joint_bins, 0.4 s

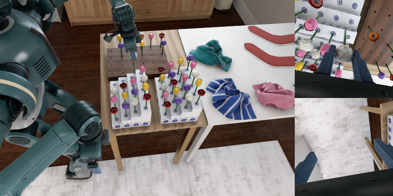R joints -7 98 26 125 -72 100 -141, 314 -363 319, 0 0 -100, 0 100 0, 110. L joints 102 29 -93 103 -87 88 -105, 457 77 273, 14 0 -99, -2 100 0, 32. Torso joints 402. Base. Camera 418 -599 945, 9 55 -83, 99 -11 3

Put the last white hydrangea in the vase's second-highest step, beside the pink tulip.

128 128 128 128 128 128 128 255 119 112 123 128 118 120 145 54 128 128 128 128
